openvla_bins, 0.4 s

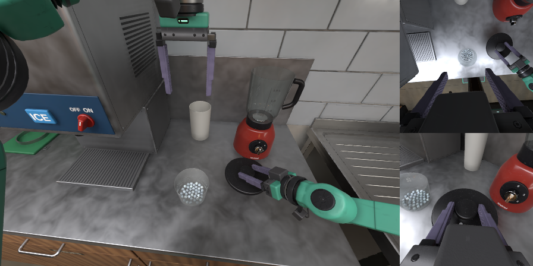R 164 129 527, -45 -6 89, 85 -34 40, 51. L -25 -100 358, 0 76 64, 99 7 -8, 80. Camera 1441, 0 -76 -65

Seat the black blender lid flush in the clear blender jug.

127 128 127 128 128 128 130 128 128 128 128 128 128 255
